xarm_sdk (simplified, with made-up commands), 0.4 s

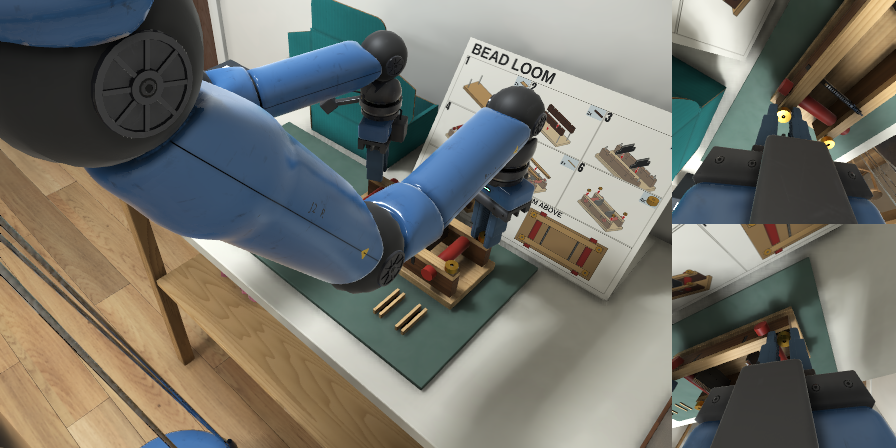R 606 -204 92, 0 -1 -100, -23 -97 1, 19. L 610 32 93, 0 0 -100, -90 -43 0, 20. Base. Camera -16 -481 734, 51 51 -69, 70 -72 -1
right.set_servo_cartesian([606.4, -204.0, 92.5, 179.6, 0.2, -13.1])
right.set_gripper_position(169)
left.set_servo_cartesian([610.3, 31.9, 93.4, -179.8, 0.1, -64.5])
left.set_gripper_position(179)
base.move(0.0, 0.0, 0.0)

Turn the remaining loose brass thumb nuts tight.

right.set_servo_cartesian([605.9, -203.8, 92.1, 179.6, -0.2, -27.3])
right.set_gripper_position(0)
left.set_servo_cartesian([610.6, 31.5, 93.0, -179.7, 0.3, -87.0])
left.set_gripper_position(0)
base.move(-0.1, 0.2, 0.0)
